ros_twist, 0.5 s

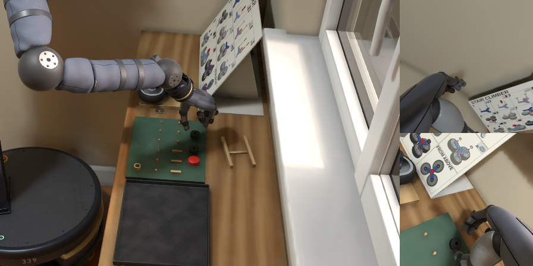R 486 -379 816, 0 0 -100, 96 26 0, 38, tips 15 20 124, 24 73 125, 7 73 126, -10 40 66, -21 39 59. L 610 -23 1313, 0 0 -100, -100 0 0, 96, tips 15 12 123, 21 -106 124, 4 -106 125, -13 -107 122, -28 -104 102. Camera 111 -1605 1815, 24 74 -63, 97 -24 8

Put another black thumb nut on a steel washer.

right_twist: {linear: {x: 0.001, y: -0.002, z: -0.052}, angular: {x: 0.00, y: 0.00, z: 0.00}}
right_gripper: {position: 0.038}
right_thumb: {thumb_x: 0.000, thumb_y: 0.000, thumb_z: 0.000}
right_index: {index_x: 0.000, index_y: 0.000, index_z: 0.000}
right_middle: {middle_x: 0.000, middle_y: 0.000, middle_z: 0.000}
right_ring: {ring_x: 0.000, ring_y: 0.000, ring_z: 0.000}
right_little: {little_x: 0.000, little_y: 0.000, little_z: 0.000}
left_twist: {linear: {x: 0.000, y: 0.000, z: 0.000}, angular: {x: 0.00, y: 0.00, z: 0.00}}
left_gripper: {position: 0.096}
left_thumb: {thumb_x: 0.000, thumb_y: 0.000, thumb_z: 0.000}
left_index: {index_x: 0.000, index_y: 0.000, index_z: 0.000}
left_middle: {middle_x: 0.000, middle_y: 0.000, middle_z: 0.000}
left_ring: {ring_x: 0.000, ring_y: 0.000, ring_z: 0.000}
left_little: {little_x: 0.000, little_y: 0.000, little_z: 0.000}
